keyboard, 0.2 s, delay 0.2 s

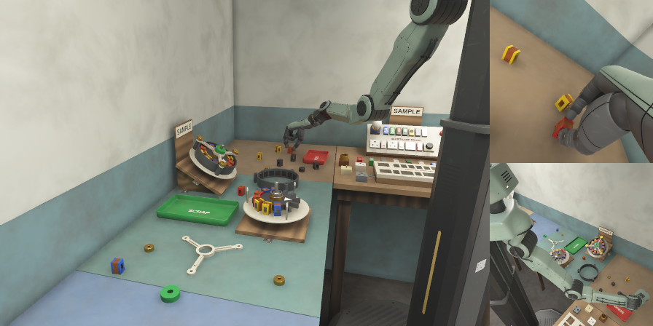R 232 474 1673, -21 97 11, -86 -23 46, 7, tips 19 37 149, 21 74 150, 8 53 88, -14 49 78. Base. Camera 512, 0 32 95, 100 0 0

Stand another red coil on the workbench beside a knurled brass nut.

> a3 r21 s2 x7 middle 0 0 -3 ring 0 0 -1
